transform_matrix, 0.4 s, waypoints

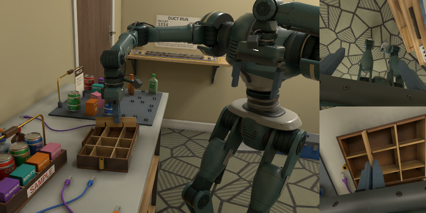R 513 -237 906, -6 7 -100, 71 70 1, 3. L 321 145 1092, 0 0 -100, 0 -100 0, 110. Base. Camera 1029 528 1304, -64 -68 -35, -75 66 6
right matrix: -0.700 0.711 -0.059 0.513 0.708 0.703 0.069 -0.237 0.091 0.006 -0.996 0.906; gripper: 0.003
left matrix: 1.000 0.001 -0.001 0.321 0.001 -1.000 -0.002 0.145 -0.001 0.002 -1.000 1.092; gripper: 0.110
base: 0.000 0.000 0.000

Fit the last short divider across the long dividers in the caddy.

right matrix: -0.706 0.705 -0.066 0.514 0.702 0.709 0.063 -0.237 0.091 -0.002 -0.996 0.898; gripper: 0.000
